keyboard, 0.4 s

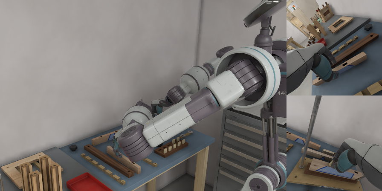R 95 758 1717, -14 99 9, -53 -15 84, 0, tips 20 49 152, 24 69 155, 9 56 78. L -90 828 1422, 0 100 0, 75 0 66, 31, tips 21 -32 153, 29 -84 154, 6 -84 154. Base. Camera 894, 1 33 94, 100 -3 0

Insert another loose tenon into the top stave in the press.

R> d2 s1 e2 L> x1
